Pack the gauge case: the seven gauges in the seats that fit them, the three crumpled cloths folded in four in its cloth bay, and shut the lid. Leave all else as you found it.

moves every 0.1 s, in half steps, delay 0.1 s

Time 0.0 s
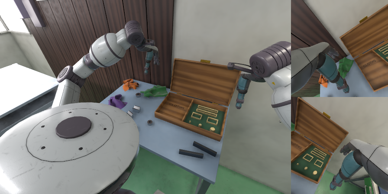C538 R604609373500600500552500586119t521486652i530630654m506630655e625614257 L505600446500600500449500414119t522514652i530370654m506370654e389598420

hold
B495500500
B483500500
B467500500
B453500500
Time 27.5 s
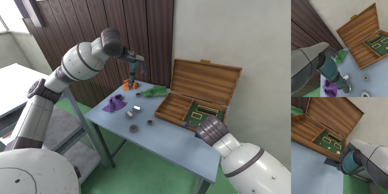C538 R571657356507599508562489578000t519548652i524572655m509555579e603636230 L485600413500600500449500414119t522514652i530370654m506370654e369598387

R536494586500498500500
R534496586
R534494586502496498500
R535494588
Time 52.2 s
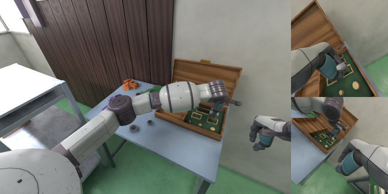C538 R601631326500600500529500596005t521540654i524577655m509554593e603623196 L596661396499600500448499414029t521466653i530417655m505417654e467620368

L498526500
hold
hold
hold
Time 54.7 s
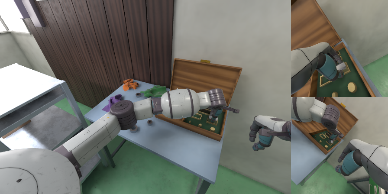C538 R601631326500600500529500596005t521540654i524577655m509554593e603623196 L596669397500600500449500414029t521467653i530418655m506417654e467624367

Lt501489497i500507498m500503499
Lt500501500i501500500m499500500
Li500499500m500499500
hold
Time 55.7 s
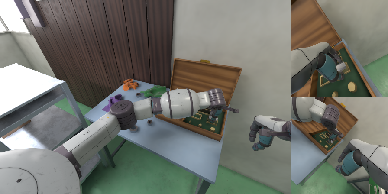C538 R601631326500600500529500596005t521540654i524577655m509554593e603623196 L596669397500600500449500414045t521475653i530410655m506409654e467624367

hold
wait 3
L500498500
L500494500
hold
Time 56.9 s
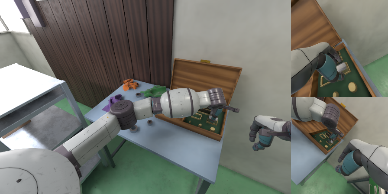C538 R601631326500600500529500596005t521540654i524577655m509554593e603623196 L596668397500600500449500414044t521474653i530410655m506410654e467624367

L492440499
L478436501498504500500
L454450506e454478531
L431474514500506500500e430492546
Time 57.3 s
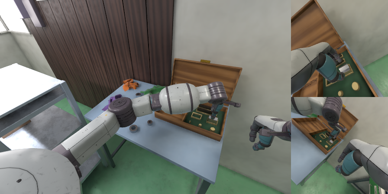C538 R601631326500600500529500596005t521540654i524577655m509554593e603623196 L593656397500600500447500415044t521474653i530410655m506410654e463619371

L416494518500506500500e414506552
L410500519498506500500e408510551
L407502517498506500500e408510547
L407502517498506502500e407510541
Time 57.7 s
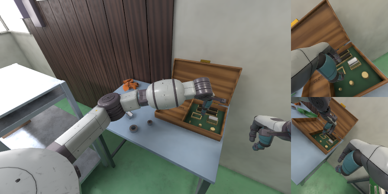C538 R601631326500600500529500596005t521540654i524577655m509554593e603623196 L576655400501600500444501417044t521474653i530410655m506410654e444620381

L405502517498506502500e406512535
L405502517498506502500e407510531
L405502517498506500500e407510527
L407504517498506500500e404512523
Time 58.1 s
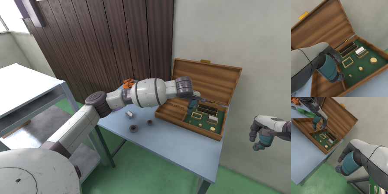C538 R601631326500600501529500596005t521540654i524577655m509554593e603622196 L560654403501600501441501419044t521474653i530410655m506410654e430621386

L407502517498506502500e408508519
L407502517498506502500e407508515
L407502517e405508511
L405502517498504500500e404508507
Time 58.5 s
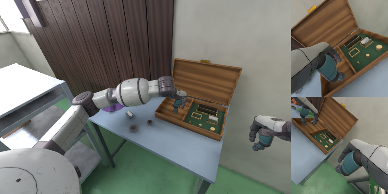C538 R601631326500600500529500596005t521540654i524577655m509554593e603622196 L538655407501600500437501422044t521474653i530410655m506410654e405624391

L405502517498506502500e404506503
L408502519498506502500e409504501
L409502517498506502500e409504497
L407502517498506500500e408504493
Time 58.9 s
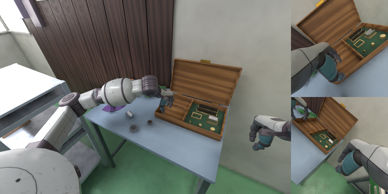C538 R601631326500600500529500596005t521540654i524577655m509554593e603623196 L521655410501600500435501424044t521474653i530410655m506410654e391625391

L407500517498506500500e408502489
L407502517498506500500e407502485
L407500517500506500500e410500480
L407500517500506500500e410500476
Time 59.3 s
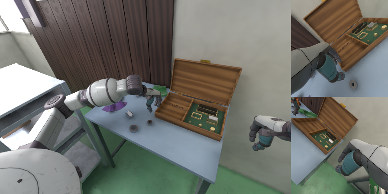C538 R601631326500600500529500596005t521540654i524577655m509554593e603623196 L502655413501600500431500427044t521474653i530410655m506410654e371626389

L407502517498506502500e412500474
L407502517498506502500e415498471
L410500519e415498467
L409500517500504500500e414498464
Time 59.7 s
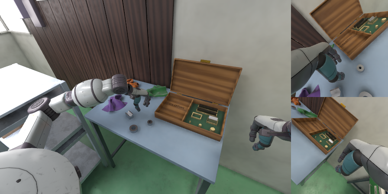C538 R601631326500600500529500596005t521540654i524577655m509554593e603623196 L481655417500600500428500431044t521474653i530410655m506410654e348625382

L411504516498506500500e416496461
R494496501 L496500499500500500500 B500500500
R496502503
hold
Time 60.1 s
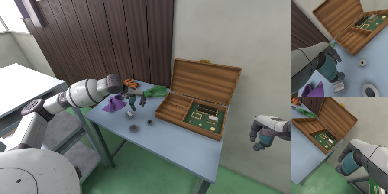C538 R601631326500600500529500596005t521540654i524577655m509554593e603622196 L479655417500600500428500431044t521474653i530410655m506410654e348625382

L500502502
hold
R493496505500498502500
R484488516501498508500
R472478530502496514500
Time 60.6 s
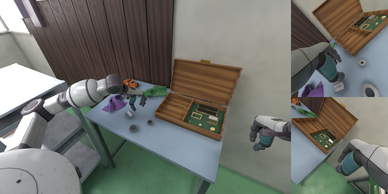C538 R600631326499600501528500596005t521540654i524577655m509554593e604623197 L479655417500600500428500431044t521474653i530410655m506410654e348626382

R460468544503494522500
R451462551504492526500
R447460556504490528500
R447460556504490528500
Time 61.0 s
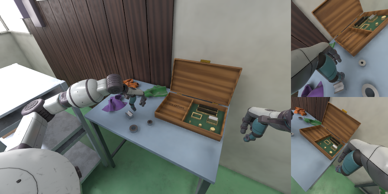C538 R592625334485599502524502597005t521540654i524577655m509554593e605623206 L479655417500600500428500431044t521474653i530410655m506410654e348626382

R447462556504492528500
R447462554504492530500e500498559
R447462554504492530500
R447460554506492527500
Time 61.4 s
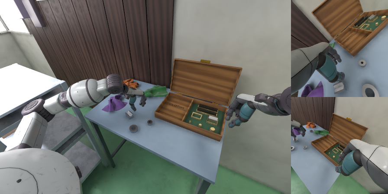C538 R581617345466594503517503598005t521540654i524577655m509554593e605624220 L479656417500600500428500431044t521474653i530410655m506410654e348626382

R447462556506492527500
R447464556504492528500
R447464556504492530500
R447464556504492530500
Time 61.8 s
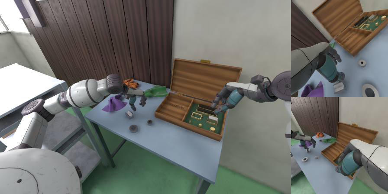C538 R567607358446584502510503599005t521540654i524577655m509554593e603625237 L479655417500600500428500431044t521474653i530410655m506410654e348626382

R447464556504492528500
R445464556506490527500
R445464554506492527500e483508563
R450468549504492526500e483508553
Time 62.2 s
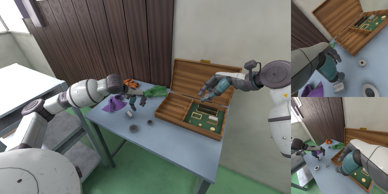C538 R556599369430572501503502600005t521540654i524577655m509554593e600627251 L479655417500600500428500431044t521474653i530410655m506410654e348626382

R461472540503494522500
R473484526502496514500
R488494512501500508500
R496498503
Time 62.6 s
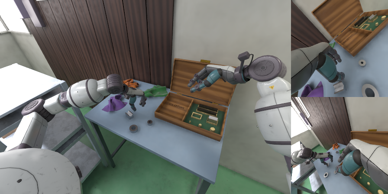C538 R548594376422562498499501600005t521540654i524577655m509554593e598628257 L479656417500600500428500431044t521474653i530410655m506410654e348626382

hold
hold
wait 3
R500502500
hold
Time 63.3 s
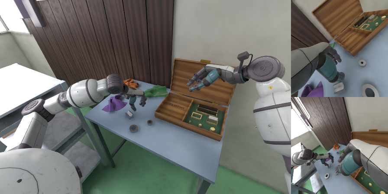C538 R548594377421561499499500600005t521540654i524577655m509554593e598628257 L479656417500600500428500431044t521474653i530410655m506410654e348626382

hold
hold
Le500510500
Le508530501
Le516548502
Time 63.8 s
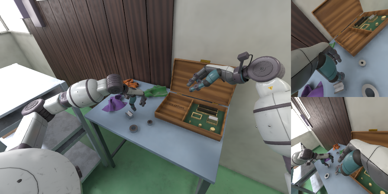C538 R548594377421561499499500600005t521540654i524577655m509554593e598628257 L479655417500600500428500431044t521474653i530410655m506410654e348626382

Le518554501
Le518558499
Le522558499
Le526558498
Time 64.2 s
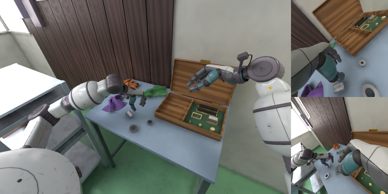C538 R548594377421561499499500600005t521540654i524577655m509554593e598628257 L479655417501600500428500431044t521474653i530410655m506410654e353640382

R500500500 L500500500e530560498
Le532562496
Le536562495
Le537562493
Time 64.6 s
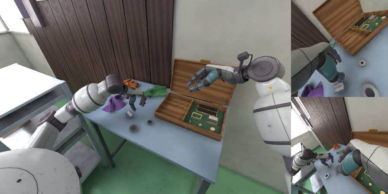C538 R548594377421561499499500600005t521540654i524577655m509554593e598628257 L479655417501600500428500431044t521474653i530410655m506410654e359652381

L500502500e541562492
Le545562490
L500500500e549564487
Le555562486
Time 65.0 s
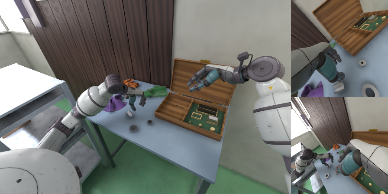C538 R548594377421561499499500600005t521540654i524577655m509554593e598628257 L479656417501600500428500431044t521474653i530410655m506410654e367665379

L500500500e557560486
L500502500e549548487
Le527524492
hold
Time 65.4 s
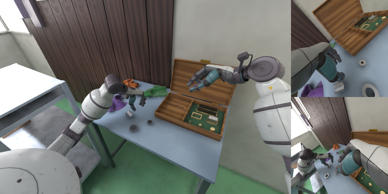C538 R548594377421561499499500600005t521540654i524577655m509554593e598628257 L479656417501600499428500431044t521474653i530410655m506410654e376675376

hold
hold
hold
Rt500499500i500501501
Rt500490501i500512502m499501506
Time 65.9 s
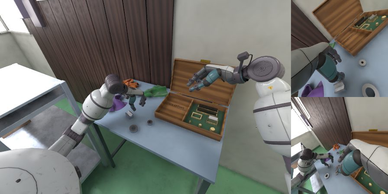C538 R548594377421561499499500600005t521540654i524577655m509554593e598628257 L479656417500600500428500431044t521474653i530410655m506410654e376675376

Rt500472503i499530503m498508532
Rt500460501i501540500m497538556
Rt501459497i505539496m498564551
Rt500471495i507524495m499559527
